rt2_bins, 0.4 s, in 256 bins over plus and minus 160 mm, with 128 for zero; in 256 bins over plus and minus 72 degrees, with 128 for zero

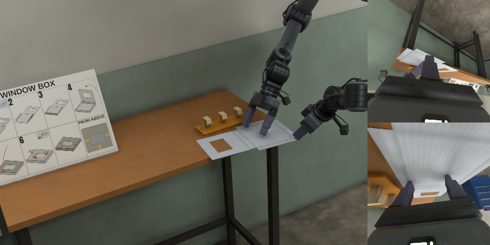R 471 -203 819, 57 7 -82, -13 99 0, 79. L 423 -25 849, 23 -59 -77, 93 37 -1, 0. Base. Camera 1454 1162 1709, -41 -79 -45, -86 50 -9

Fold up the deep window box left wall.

0 99 128 128 128 127 141 42 125 124 119 127 127 120 251 128 128 128
